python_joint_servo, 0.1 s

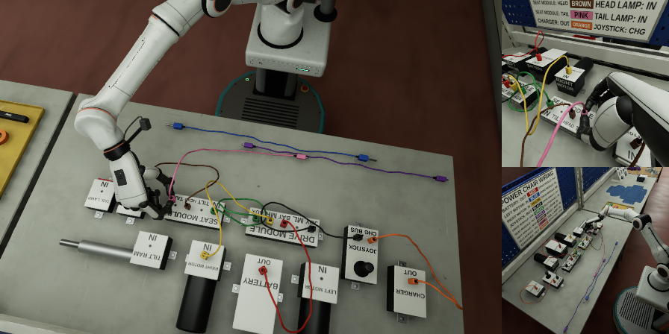R joints 33 55 58 31 76 -74, 766 -208 931, -7 53 -84, 99 14 0, 0, tips 24 51 154, 26 82 156, 9 64 89, -14 60 80, -31 59 72. Torso joints 505. Base. Camera 968 47 1790, -37 -6 -93, -18 98 1
arm.servo_j([0.569, 0.957, 1.017, 0.546, 1.330, -1.295])
arm.gripper.move(0.000)
arm.move_thumb(0.024, 0.051, 0.154)
arm.move_index(0.026, 0.082, 0.156)
arm.move_middle(0.009, 0.064, 0.089)
arm.move_ring(-0.014, 0.060, 0.080)
arm.move_little(-0.031, 0.059, 0.072)
torso.move(0.505)
base.move(0.000, 0.000, 0.000)

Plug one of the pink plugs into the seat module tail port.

arm.servo_j([0.569, 0.958, 1.022, 0.552, 1.321, -1.298])
arm.move_thumb(0.027, 0.067, 0.147)
arm.move_index(0.029, 0.067, 0.149)
arm.move_ring(-0.014, 0.060, 0.079)
arm.move_little(-0.030, 0.059, 0.073)
